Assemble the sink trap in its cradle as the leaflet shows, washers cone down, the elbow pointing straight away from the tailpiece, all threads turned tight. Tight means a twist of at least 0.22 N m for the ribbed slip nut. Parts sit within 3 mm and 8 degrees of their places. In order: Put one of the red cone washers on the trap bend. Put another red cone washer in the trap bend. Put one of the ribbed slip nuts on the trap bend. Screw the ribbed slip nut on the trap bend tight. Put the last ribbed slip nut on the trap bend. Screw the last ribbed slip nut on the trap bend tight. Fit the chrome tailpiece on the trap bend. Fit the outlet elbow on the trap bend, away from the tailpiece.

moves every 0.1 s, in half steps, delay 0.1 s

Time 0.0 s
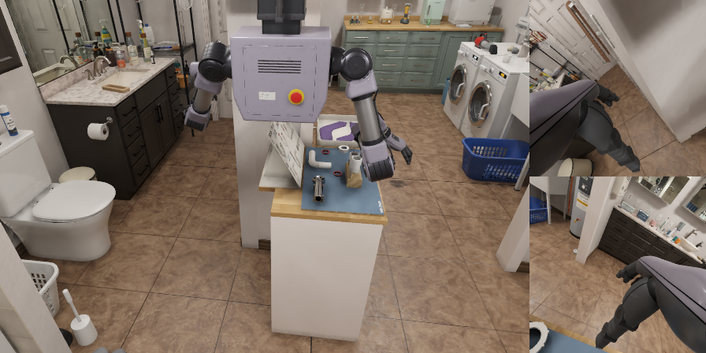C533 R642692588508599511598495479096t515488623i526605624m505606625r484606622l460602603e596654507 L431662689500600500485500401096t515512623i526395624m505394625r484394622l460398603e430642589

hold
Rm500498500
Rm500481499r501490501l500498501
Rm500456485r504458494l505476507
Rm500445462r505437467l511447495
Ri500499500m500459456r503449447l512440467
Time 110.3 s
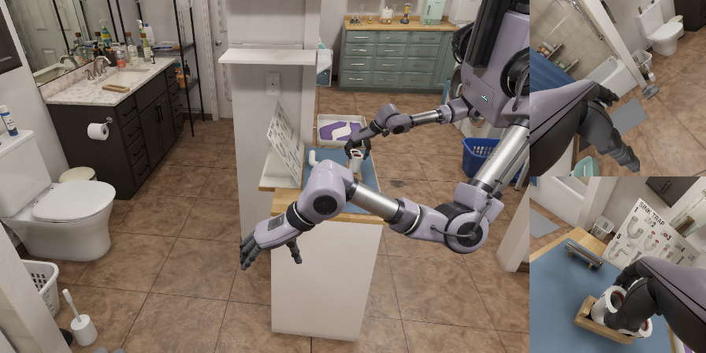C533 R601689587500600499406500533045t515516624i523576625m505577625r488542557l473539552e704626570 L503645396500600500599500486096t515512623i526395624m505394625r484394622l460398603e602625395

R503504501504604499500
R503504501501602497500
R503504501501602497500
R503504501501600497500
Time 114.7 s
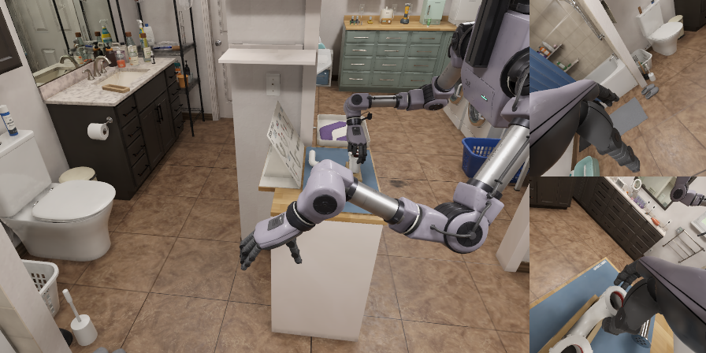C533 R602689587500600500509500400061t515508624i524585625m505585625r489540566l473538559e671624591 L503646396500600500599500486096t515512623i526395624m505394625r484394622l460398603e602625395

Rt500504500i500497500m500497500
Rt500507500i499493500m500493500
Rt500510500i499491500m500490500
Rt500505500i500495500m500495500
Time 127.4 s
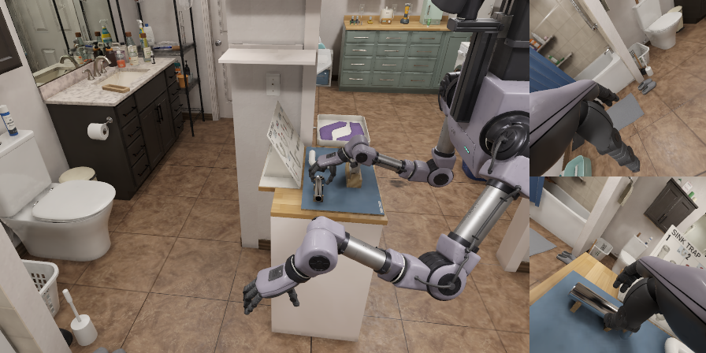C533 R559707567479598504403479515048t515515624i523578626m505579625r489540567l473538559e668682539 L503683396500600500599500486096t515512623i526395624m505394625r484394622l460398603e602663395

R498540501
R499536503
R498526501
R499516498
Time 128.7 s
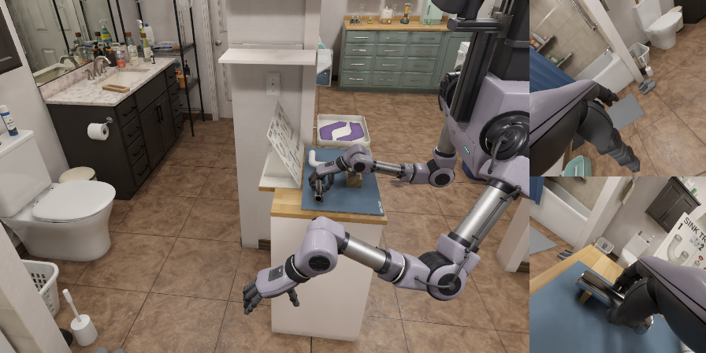C533 R558717567479598503403479515029t515525624i522569626m505569625r489540567l473538559e669682539 L503683396500600500599500486096t515512623i526395624m505394625r484394622l460398603e602663395

Rt501503499i500496499m500499499r500500499
Rt502515495i499491496m500494496r500500497l500500498
Rt503526490i499486495m500489494
Rt503528490i499484495m500486495r500500497l500500497
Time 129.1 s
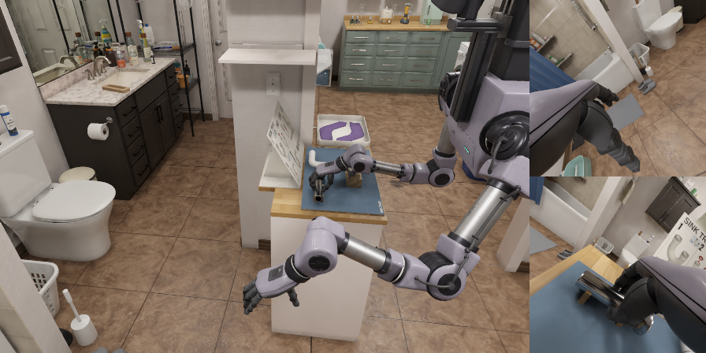C533 R558717567479598503403479515027t515526624i522568625m505568625r489540565l473538558e669682539 L503683396500600500599500486096t515512623i526395624m505394625r484394622l460398603e602663395

Rt503528490i499482495m500485495r500500497
R500496500r500500497l500500498
R500494500r500500497l500500498
R500486500r500500497l500500498
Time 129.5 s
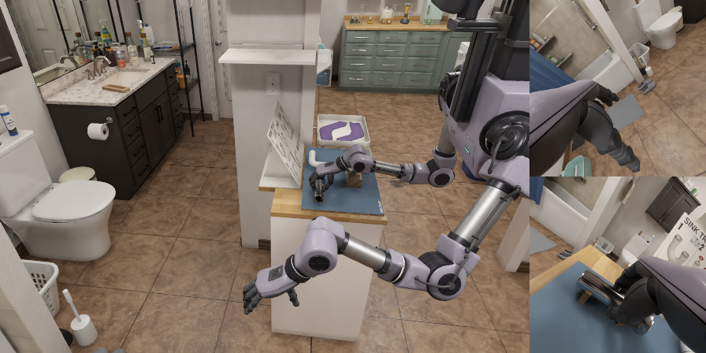C533 R558717567479598503403479515025t515527624i522567625m505567625r489540561l473538555e669682539 L503683396500600500599500486096t515512623i526395624m505394625r484394622l460398603e602663395

R502476499
R500466500t503529489i499484495r500501497l500501498
R500460500
R498462501
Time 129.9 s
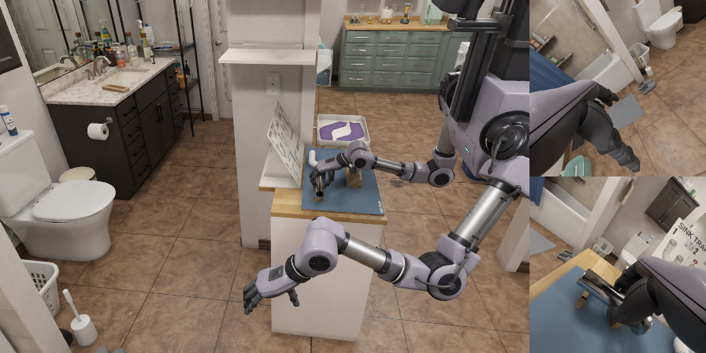C533 R558711567479598503403479515025t514527624i522566625m505567625r488541557l473538553e668682539 L503684396500600500599500486096t515512623i526395624m505394625r484394622l460398603e602663395

R498474501t504529489r500501499l500501499
R500486500
hold
Rr500501499l500501499
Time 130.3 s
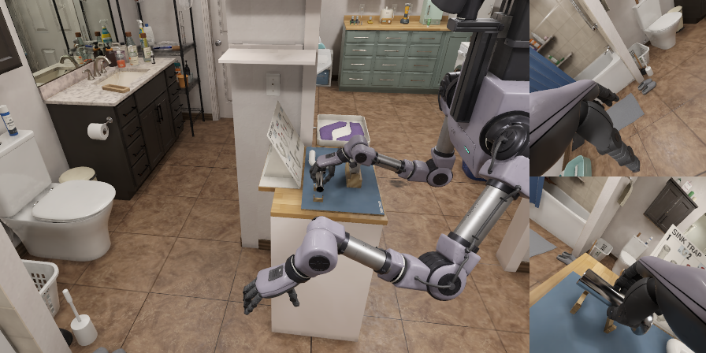C533 R558706567479598503403479515025t514527624i522566625m505567625r488542556l472539552e667682540 L503683396500600500599500486096t515512623i526395624m505394625r484394622l460398603e602663395

hold
hold
R504490507504500499500
R511476515510502497500
R524460528518506496500
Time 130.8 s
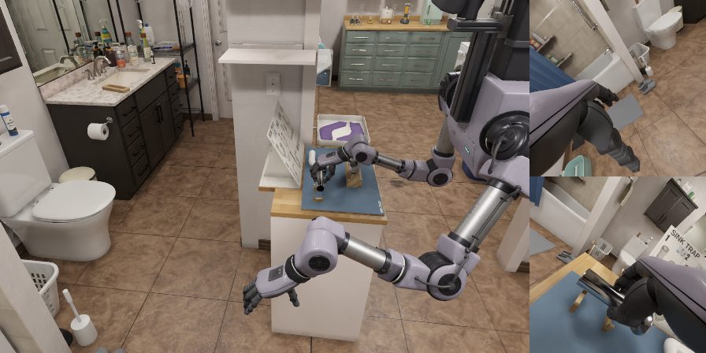C533 R559705568480598505403479515025t515527624i522566625m505567625r488543555l472540551e667682540 L503683396500600500599500486096t515512623i526395624m505394625r484394622l460398603e602663395

R536446539526510496500
R543438547532510496500
R545438548536510495500
R548440545537510492500
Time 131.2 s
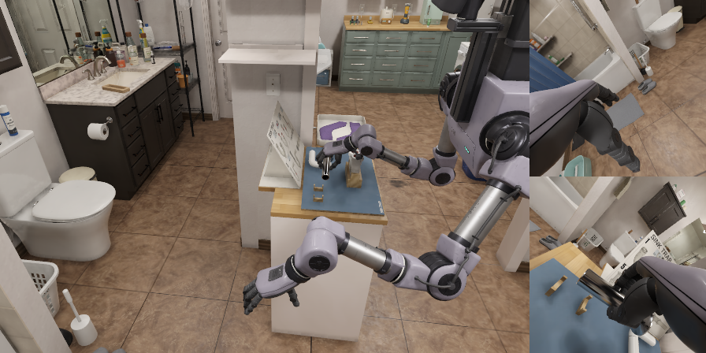C533 R569691579484594530404479517025t515527624i522566625m505567625r488543555l472540551e671681541 L503684396500600500599500486096t515512623i526395624m505394625r484394622l460398603e602663395

R547440541537508492500
R546442538538506494500
R545446534538506494500
R543448528539504491500
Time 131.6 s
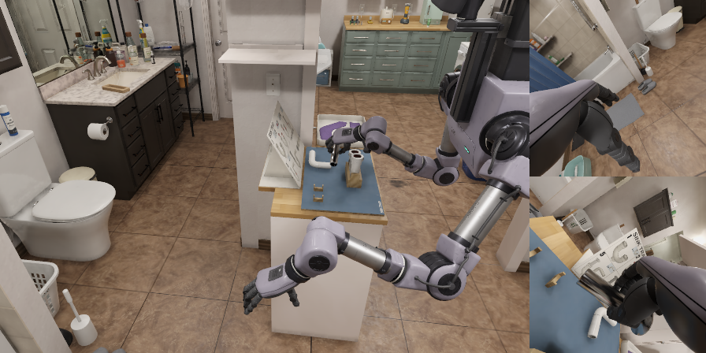C533 R578680587490584553404478516025t515527624i522566625m505567625r488543555l472540551e673681540 L503683396500600500599500486096t515512623i526395624m505394625r484394622l460398603e602663395

R539454523539502491500
R538458519537502492500
R537464517537500492500
R535468512537500492500
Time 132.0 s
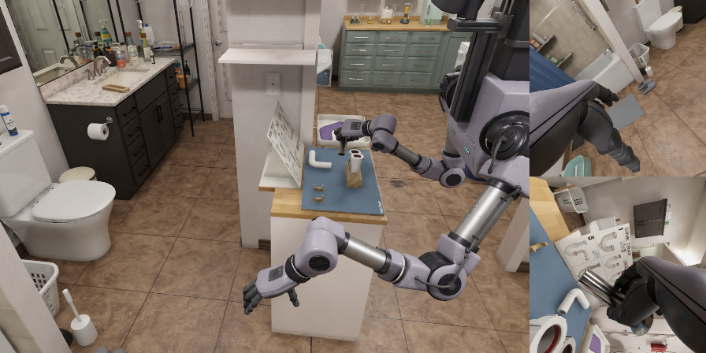C533 R587669593495567574403480512025t515527624i522566625m505567625r488543555l472540551e678681536 L503684396500600500599500486096t515512623i526395624m505394625r484394622l460398603e602663395

R533472506537498492500
R530480501537496492500
R528486497537496492500
R525492492537496492500
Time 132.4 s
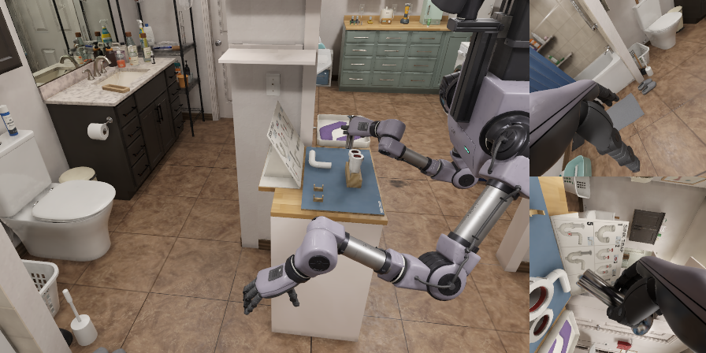C533 R594662595497543590401484505025t515527624i522566625m505567625r488543555l472540551e687678531 L503683396500600500599500486096t515512623i526395624m505394625r484394622l460398603e602663395

R522498489537494490500
R522506484537492490500
R521514481534492489500
R516522478534492489500
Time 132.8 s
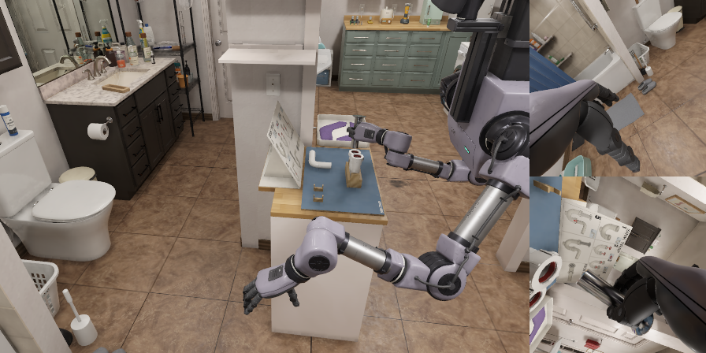C533 R599662592495517598400491496025t515527624i522566625m505567625r488543555l472540551e699674529 L503684396500600500599500486096t515512623i526395624m505394625r484394622l460398603e602663395

R513528477532490489500
R511528482525492492500
R506522487515496495500
R502512493508498498500
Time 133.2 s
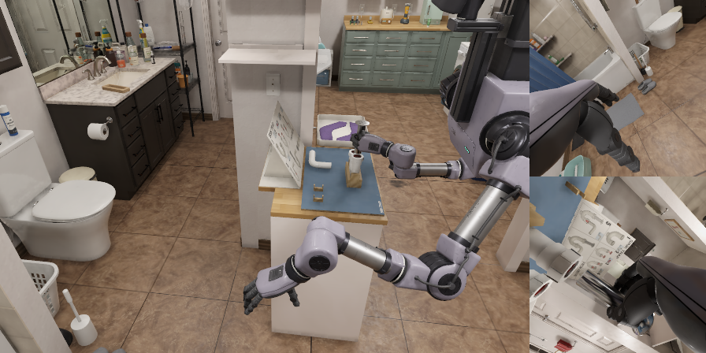C533 R602667587490496599401500489025t515527624i522566625m505567625r488543555l472540551e709668534 L503684396500600500599500486096t515512623i526395624m505394625r484394622l460398603e602663395

hold
hold
hold
R499502503
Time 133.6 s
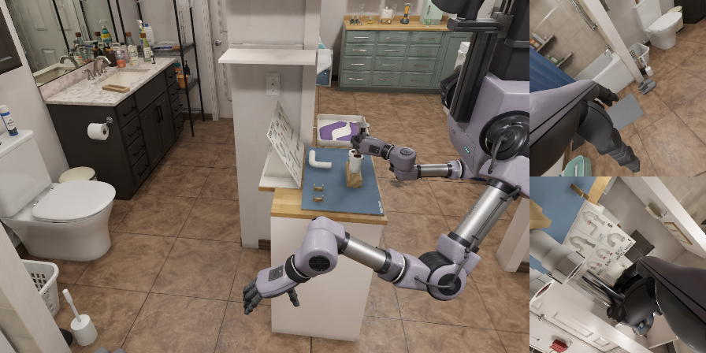C533 R602668586489494599401501489025t515527624i522566625m505567625r488543555l472540551e710668534 L503684396500600500599500486096t515512623i526395624m505394625r484394622l460398603e602663395

R499506503
R499512503
R498516501
R498518501
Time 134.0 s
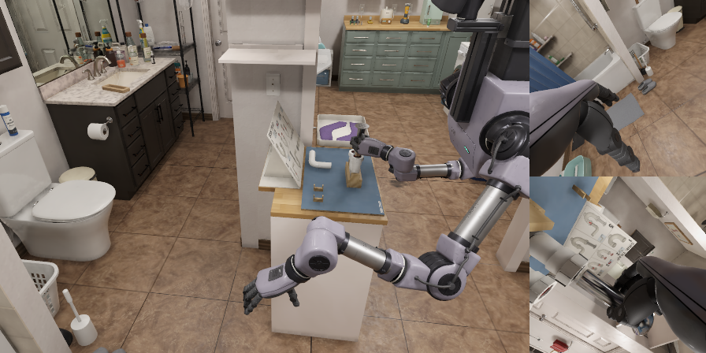C533 R602670587489494599401501489025t515527624i522566625m505567625r488543555l472540551e710668535 L503684396500600500599500486096t515512623i526395624m505394625r484394622l460398603e602663395

R500518500
R501522502
R501524502
R500524500498498501500
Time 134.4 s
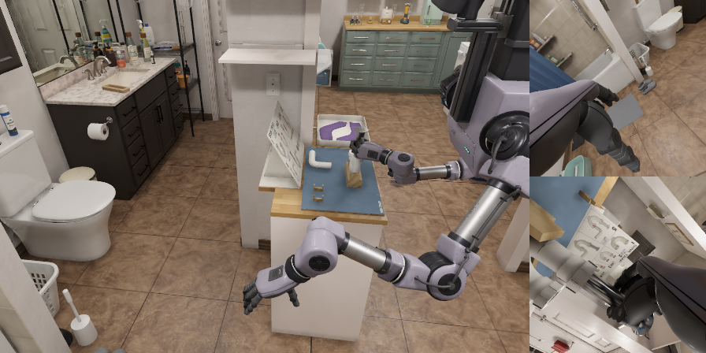C533 R601675587489494599401500489025t515527624i522566625m505567625r488543555l472540551e710668537 L503684396500600500599500486096t515512623i526395624m505394625r484394622l460398603e602663395

R500526500
R501522502
R499518503
R500512500
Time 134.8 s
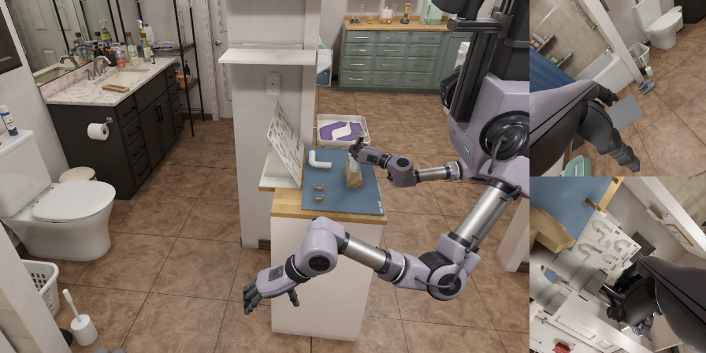C533 R601679587488495599401500488025t515527624i522566625m505567625r488543555l472540551e710668538 L503684396500600500599500486096t515512623i526395624m505394625r484394622l460398603e602663395

R500508500
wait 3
Rt502515496i499492498m500493497
Rt501500500i500499500m500499500
Rt500499500i500501500m500501500
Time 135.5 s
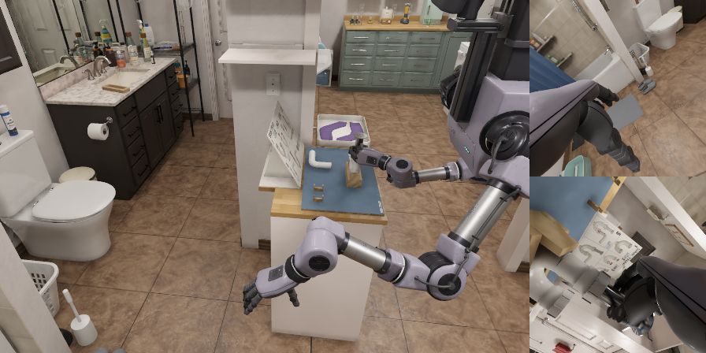C533 R601681587488495599401500488025t515526624i522566625m505567625r488543555l472540551e710668538 L503684396500600500599500486096t515512623i526395624m505394625r484394622l460398603e602663395

hold
Rt500501500i500501500m500501500
Rt500500499i500501500m500501500
Rt500496500i500505500m500505500r500500501
Rt500491500i501508500m500508500r500498505l500499504
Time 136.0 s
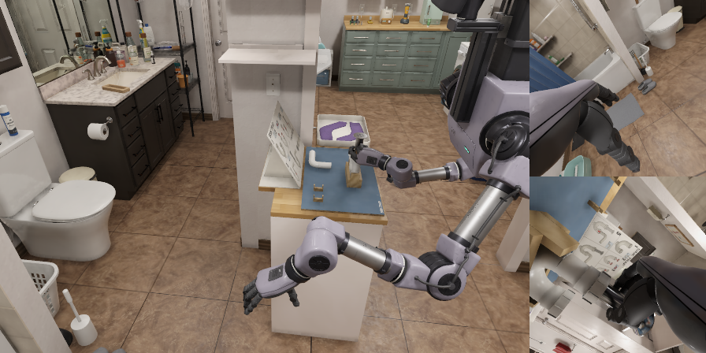C533 R601681587488495599401500488030t514524624i522569626m505569625r488543555l472540551e710668538 L503684396500600500599500486096t515512623i526395624m505394625r484394622l460398603e602663395

Rt501490501i501510500m500510500r500499505
Rr500499505l500499504
Rr500499505l500499504
Rt500499500r500499505l500499504
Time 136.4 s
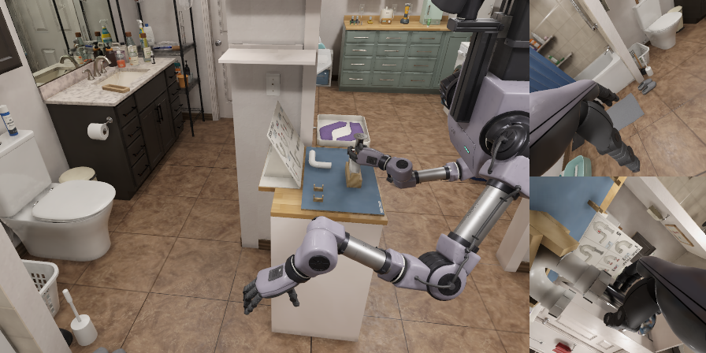C533 R601681587488495599401500488049t515515625i523579626m505579625r488542560l473539555e710668538 L503683396500600500599500486096t515512623i526395624m505394625r484394622l460398603e602663395

Rr500499504l500499503
hold
R501500496
R502500487l500500501
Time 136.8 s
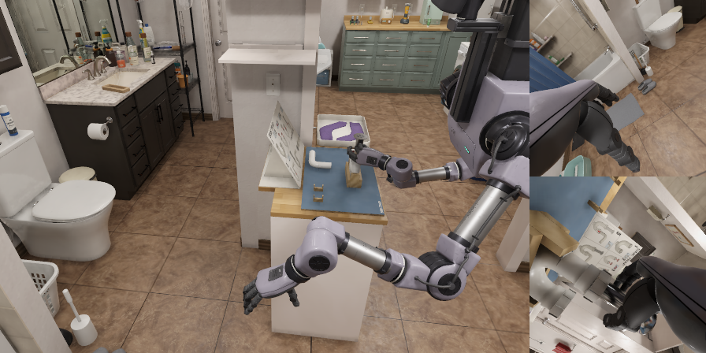C533 R601681587488495599401500488051t515514625i523579626m505580625r489540566l473538559e710668538 L503683396500600500599500486096t515512623i526395624m505394625r484394622l460398603e602663395

R503502472
R505504456
R507494451500498500500t500503500i500497500m500497500
R508478453501496502500t500506499l500500499
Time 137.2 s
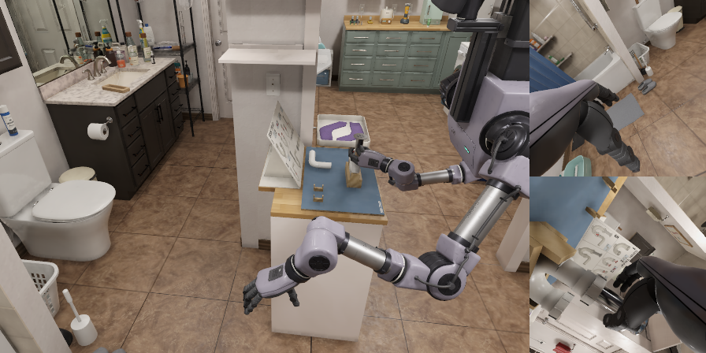C533 R602681581488495599401500488051t515514625i523579626m505580625r489540566l473538560e710668531 L503684396500600500599500486096t515512623i526395624m505394625r484394622l460398603e602663395

R508454466503492501500t500501500i500499500m500499500l500499500
R506428481503486503500t500502500i500498500m500498500
R505414503502486506500t500499500i500499500m500499500
R503410522502488508500
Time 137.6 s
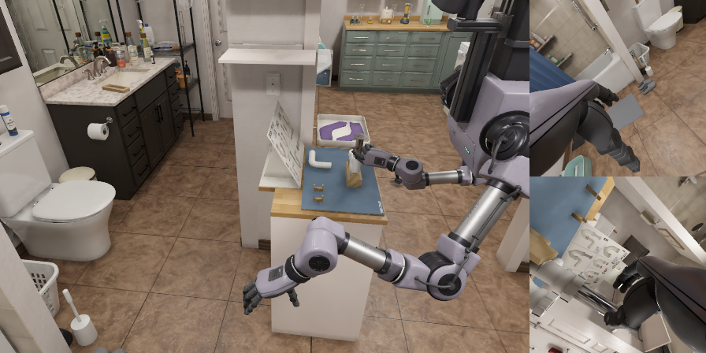C533 R603671573482494598402499482046t515517624i523577626m505578625r489540566l473537560e715663522 L503683396500600500599500486096t515512623i526395624m505394625r484394622l460398603e602663395

R497424543501492508500l500501500
R492442566498496507500
R484466579491502505500
R475484584484506503500
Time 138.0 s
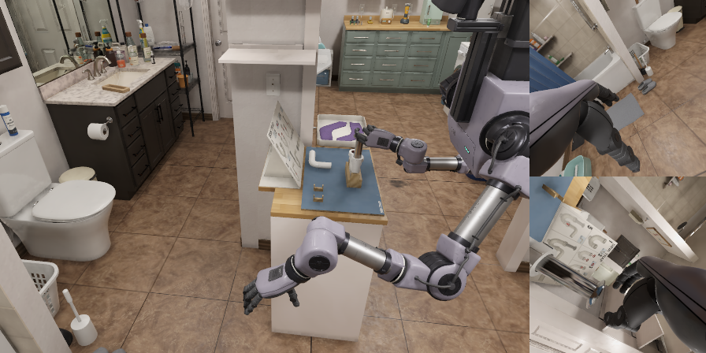C533 R603655582476494597403494476045t515517624i523576626m505577625r489540566l473538560e717663539 L503684396500600500599500486096t515512623i526395624m505394625r484394622l460398603e602663395

R467498578477506501500
R460508570472502499500
R455512555467498496500
R448514540467496494500
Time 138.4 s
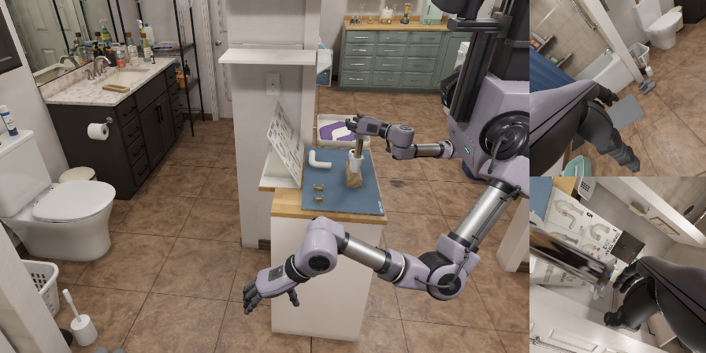C533 R596654599478509597403489479045t515517624i523576626m505577625r489540566l473538560e709663566 L503683396500600500599500486096t515512623i526395624m505394625r484394622l460398603e602663395

R442514521466496492500
R439514505465494490500
R435512494467492488500
R432508493468490485500
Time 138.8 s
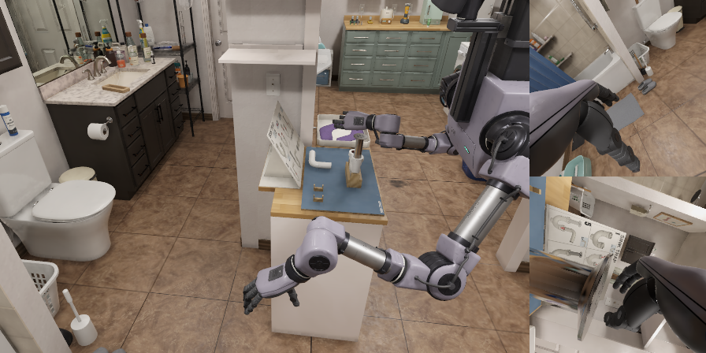C533 R582658604475537589403490477045t515517624i523576626m505577625r489540566l473538560e689670571 L503683396500600500599500486096t515512623i526395624m505394625r484394622l460398603e602663395

R429506496469486483500
R429508508473484481500
R434516524475482481500
R442524536475482481500
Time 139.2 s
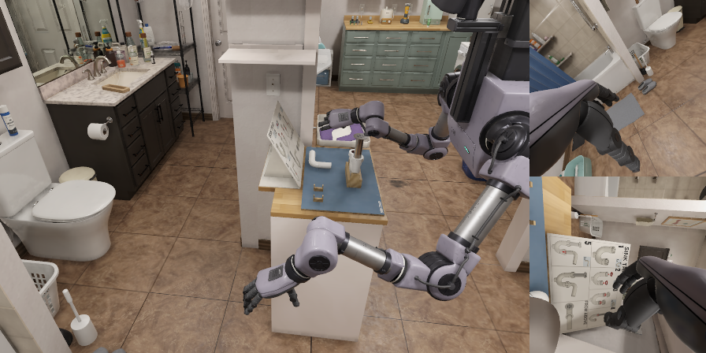C533 R568661604473556578405496470045t515517624i523576626m505577625r489540566l473538560e673671576 L503683396500600500599500486096t515512623i526395624m505394625r484394622l460398603e602663396

R452534547475482481500
R459546553474482483500
R465562555472484484500
R472574549472488486500
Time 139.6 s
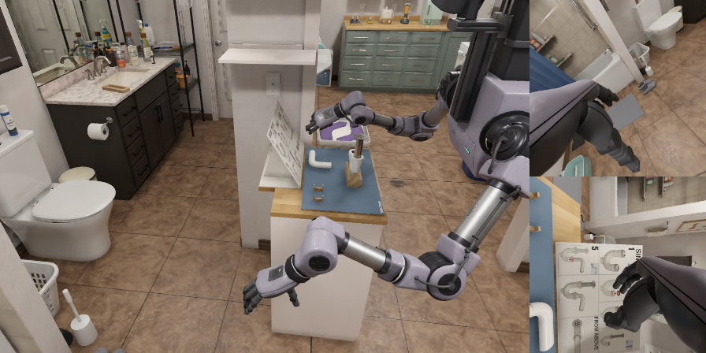C533 R556669613473574562410503457045t515517624i523576626m505577625r489540566l473538560e666658595 L503683396500600500599500486096t515512623i526395624m505394625r484394622l460398603e602663395

R479584540472490484500
R488588529473494481500
R499586521472496480500
R509576516470496478500
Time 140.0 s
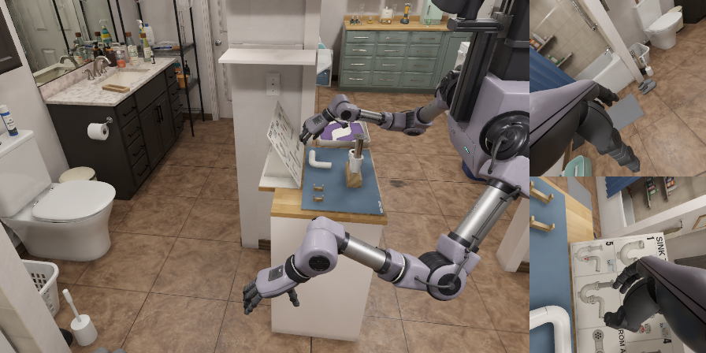C533 R552687621479588543414505449045t515517624i523576626m505577625r489540566l473538560e659656597 L503684396500600500599500486096t515512623i526395624m505394625r484394622l460398603e602663395

R516558518470494480500
R521548518469492483500
R523538520468492485500
R524532522470492485500
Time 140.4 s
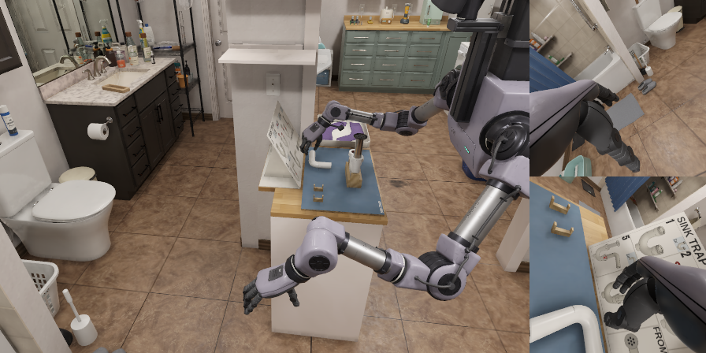C533 R555701624492597521417505444045t515517624i523576626m505577625r489540566l473538560e652655598 L503684396500600500599500486096t515512623i526395624m505394625r484394622l460398603e602663396

R521524518475494487500
R514516510482496491500
R508510506490498495500
hold
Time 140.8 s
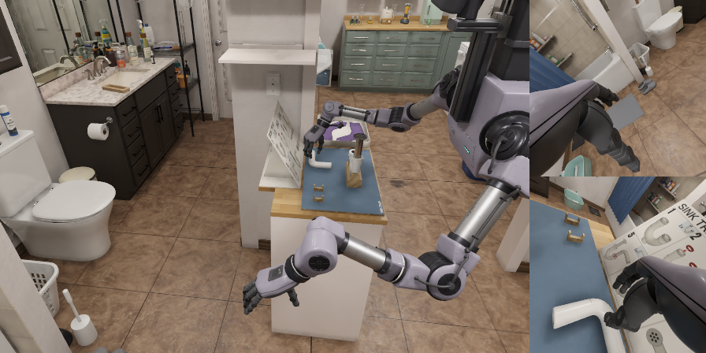C533 R560707627500600502420501440045t515517624i523576626m505577625r489540566l473538560e645651599 L503684396500600500599500486096t515512623i526395624m505394625r484394622l460398603e602663395

hold
hold
R502510499
R502522499
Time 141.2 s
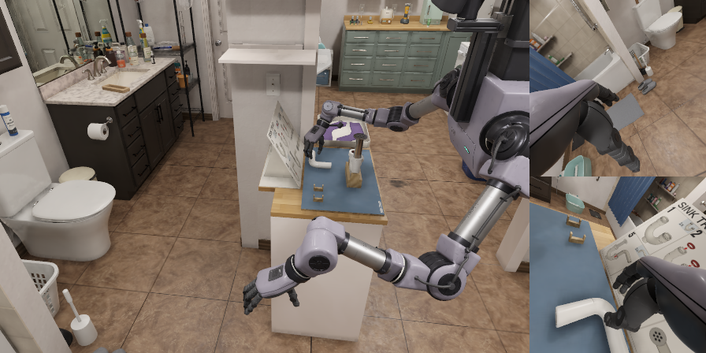C533 R560708627501600500420501439045t515517624i523576626m505577625r489540566l473538560e644651599 L503684396500600500599500486096t515512623i526395624m505394625r484394622l460398603e602663395

R503534501
R501542502
R500542500
R500534500
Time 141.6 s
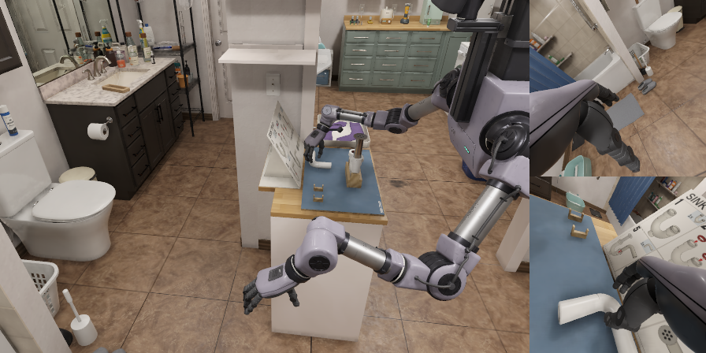C533 R561716627501600500420501439045t515517624i523576626m505577625r489540566l473538560e641653596 L503684396500600500599500486096t515512623i526395624m505394625r484394622l460398603e602663395

R500522500
R500514500
hold
hold
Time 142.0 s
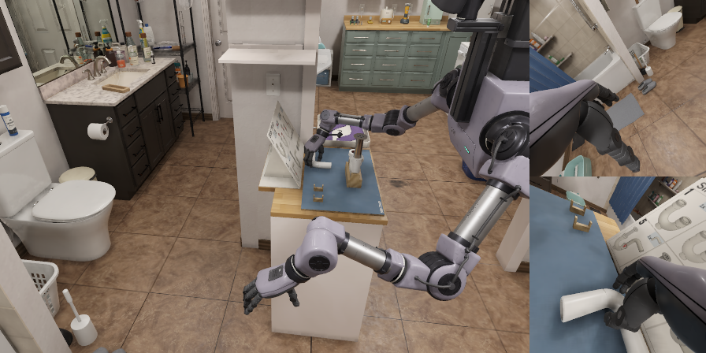C533 R561720627501600500420501439045t515517624i523576626m505577625r489540566l473538560e639654595 L503684396500600500599500486096t515512623i526395624m505394625r484394622l460398603e602663395

Rt500501500i500497500m500498500
Rt500505500i499494500m500495500
Rt500508500i499491500m500492500
Rt500511500i499490500m500490500
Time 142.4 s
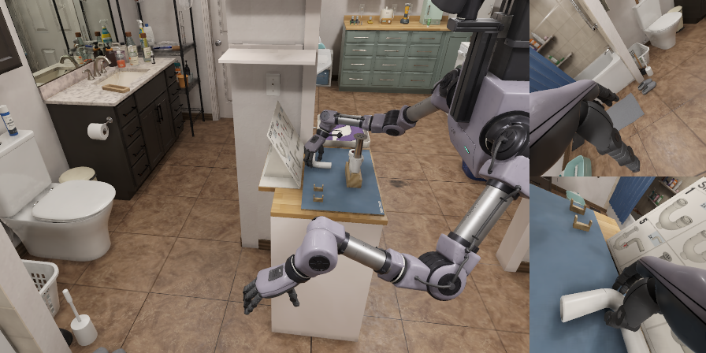C533 R561720627501600500420501439038t515519624i523572626m505573625r489540566l473538560e639654595 L503684396500600500599500486096t515512623i526395624m505394625r484394622l460398603e602663395

Rt500510500m500489500
Rt500503500i500498499m500495500
Rt501509498i499493498m500496498r500500499l500500499
Rt502521493i499487496m500491495r500500497l500500497
Rt502523492
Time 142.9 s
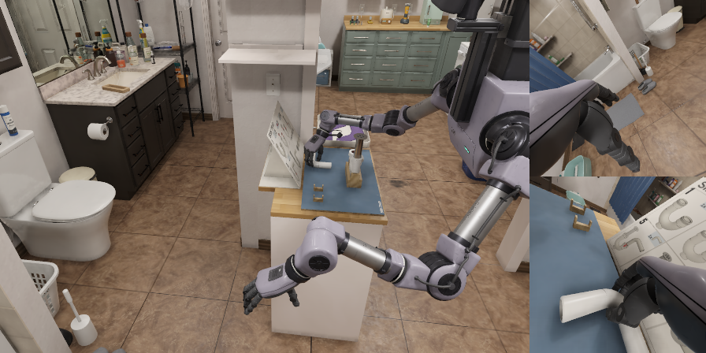C533 R561720627501600500420501439027t515525625i522566626m505566626r489540565l473538559e639654595 L503684396500600500599500486096t515512623i526395624m505394625r484394622l460398603e602663395

R500498500t502521493r500500497
R500494500t502522493i499486496m500490496r500500497l500500498
R500484500t502522494l500500498
R500476500r500500497l500500498
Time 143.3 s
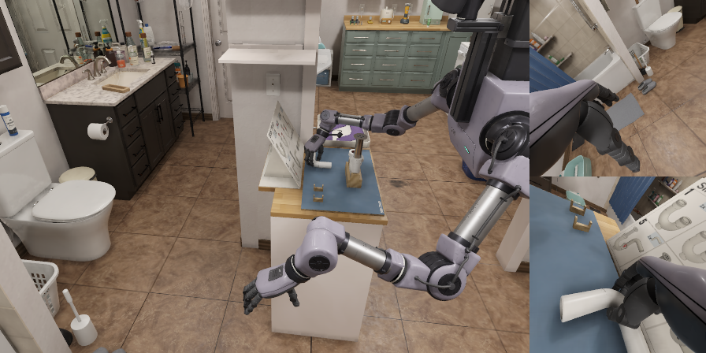C533 R561719627501600500420501439025t515526624i522565625m505566625r489540561l473538556e639654595 L503683396500600500599500486096t515512623i526395624m505394625r484394622l460398603e602663395

R501468502i499487496l500500498
R501464502t503523493r500501497l500501498
R500468500
R500478500r500501498l500501498
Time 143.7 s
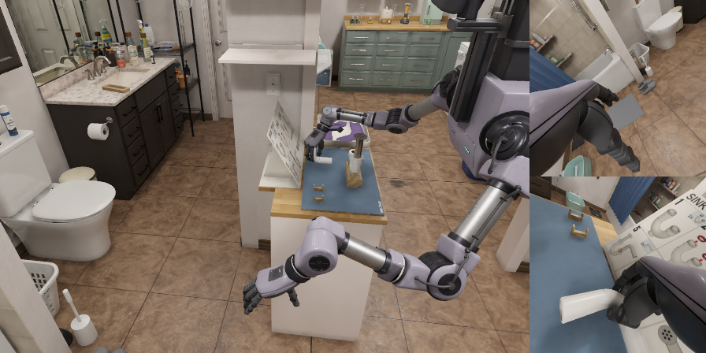C533 R561712627501600500420501439025t514525624i522565625m505566625r488541558l473538553e642653598 L503684396500600500599500486096t515512623i526395624m505394625r484394622l460398603e602663395

hold
R500498500
Rr500501499l500501499
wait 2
R497494505504504501500
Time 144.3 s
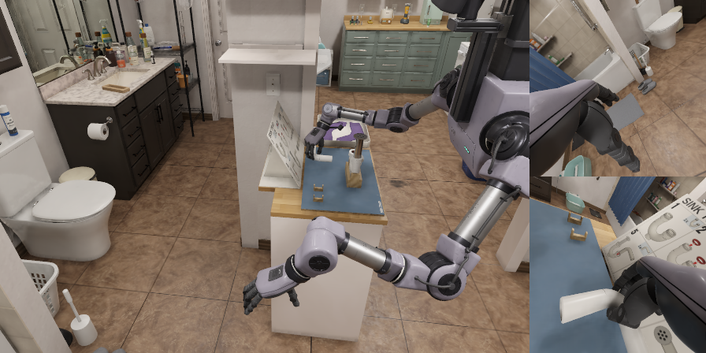C533 R561710627501600500420501439025t514525624i522565625m505566625r488542556l472540551e644652599 L503683396500600500599500486096t515512623i526395624m505394625r484394622l460398603e602663395

R493488511508508499500
R489480518515516499500
R485472526521522501500
R488468527524526503500
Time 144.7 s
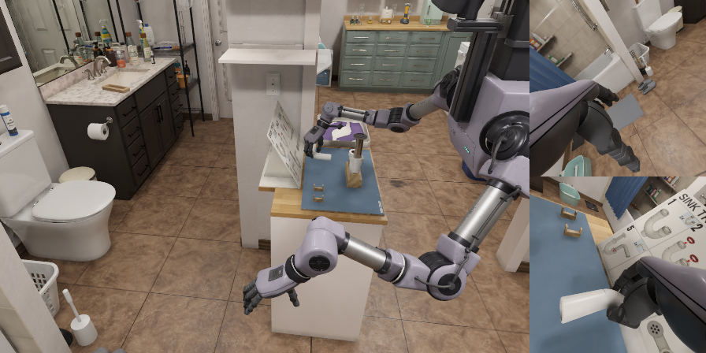C533 R560708630501600507416505445025t514525624i522565625m505566625r488542556l472540551e645652599 L503683396500600500599500486096t515512623i526395624m505394625r484394622l460398603e602663395

R488466529524528503500
R492466528525528505500t504526492i499486496m500489496r500501500
R494464527527526506500t505529490i499484495m500488495
R500466525527526506500t505532488i499483494m500486494
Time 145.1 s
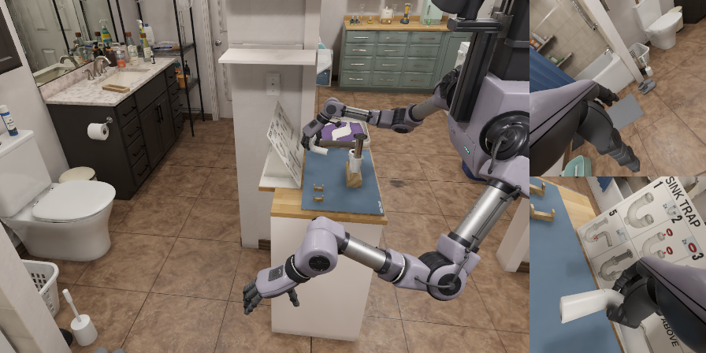C533 R557700637502597524407511465025t515525624i522565625m505566625r488542556l472540551e649653599 L503683396500600500599500486096t515512623i526395624m505394625r484394622l460398603e602663395

R504466524526526508500m500486495
R509466522526526510500
R516464522528524510500m500487495
R518464524529522512500
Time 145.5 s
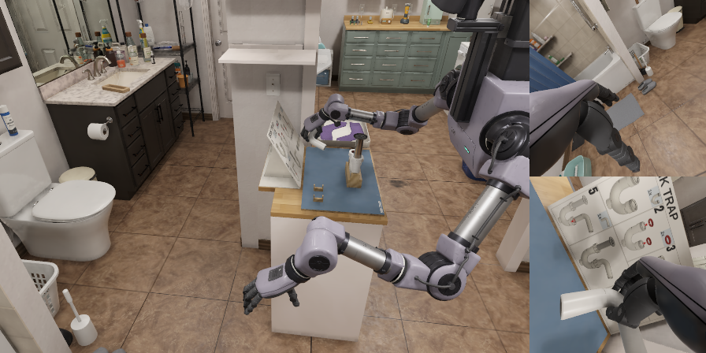C533 R558692643503591542401510487024t516526624i522565625m505565625r488543556l472540551e655655598 L503683396500600500599500486096t515512623i526395624m505394625r484394622l460398603e602663395

R521466527528522514500
R528466527528520516500
R530466526531518517500
R533466525531516517500
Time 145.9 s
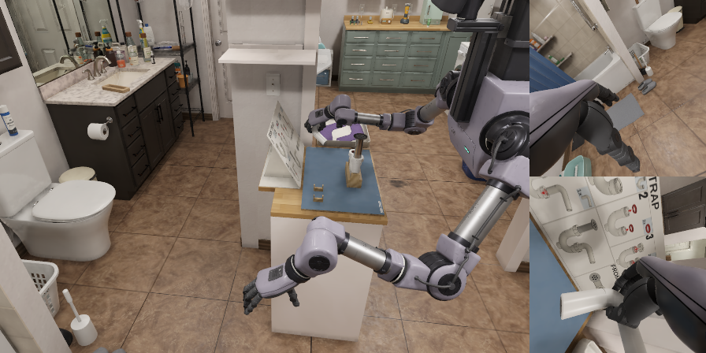C533 R563684649503580560400500505024t516526624i522565625m505565625r488543556l472540551e663655599 L503683396500600500599500486096t515512623i526395624m505394625r484394622l460398603e602663395

R535468524530514520500
R537470522530510520500
R538474515531506519500t503531488
R538478507529502518500
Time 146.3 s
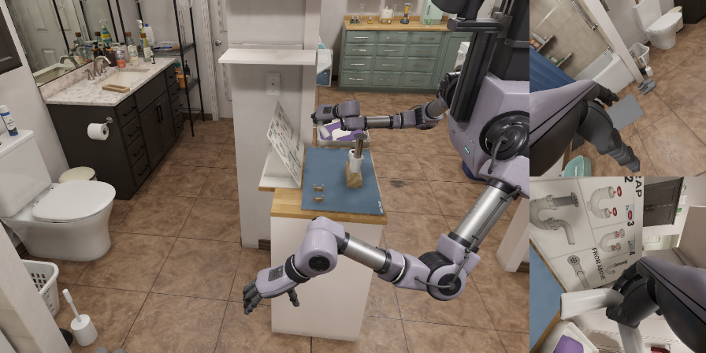C533 R570676655499565576402483513024t516526624i522565625m505565625r488543556l472540551e675650602 L503684396500600500599500486096t515512623i526395624m505394625r484394622l460398603e602663395

R537480503526500517500
R534484500526498517500
R533488498525496517500
R533492498523492518500
